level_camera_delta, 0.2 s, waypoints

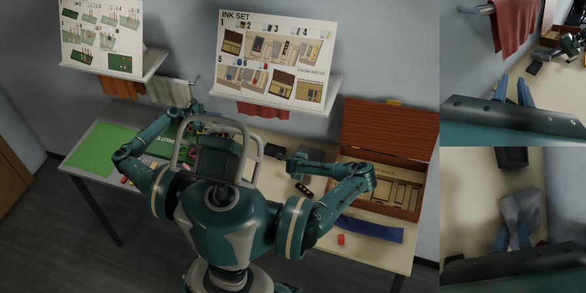R 139 1490 1152, 25 77 59, 31 -64 70, 18. L -204 1340 1336, 90 40 16, 6 24 -97, 20. Base. Camera 1512, -11 75 65, 99 15 0

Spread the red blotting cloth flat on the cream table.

R500498499500500500499 L500500500500500500500 B500500500
